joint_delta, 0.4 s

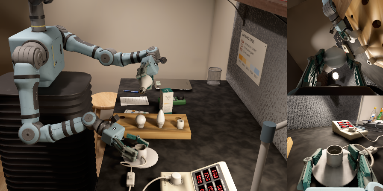R joints -2 20 111 -31 -48 -129, 485 -404 36, 84 -48 -24, -50 -87 0, 75. L joints 67 -14 37 69 -92 166, 506 -133 207, -17 -95 -25, 51 14 -85, 60. Torso joints 211. Camera 495 -1289 646, 0 91 -40, 100 1 2

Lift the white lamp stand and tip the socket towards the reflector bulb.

R501500501504496493461 L500500500500500500496
